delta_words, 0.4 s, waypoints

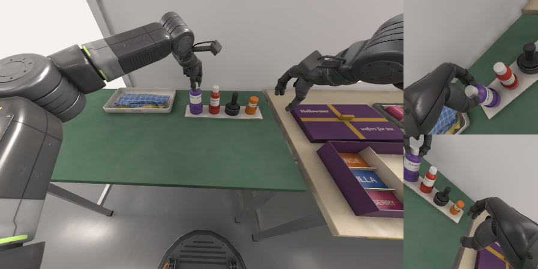R 255 241 355, -2 98 18, -7 -18 98, 51, tips 15 14 125, 24 79 125, 7 79 125, -10 40 66, -22 39 59. L -28 285 518, -1 100 1, -24 1 -97, 25, tips 15 -26 125, 24 -65 126, 6 -67 126, -10 -43 56, -22 -41 51. Base. Camera 1274, 0 75 66, 100 1 0

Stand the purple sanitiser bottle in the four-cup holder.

R right 0 close 1t500500500m500500500r500500500l501499499 L right 0 open 19t500508500i499489500m500491500r500503508l501502505 B500500500
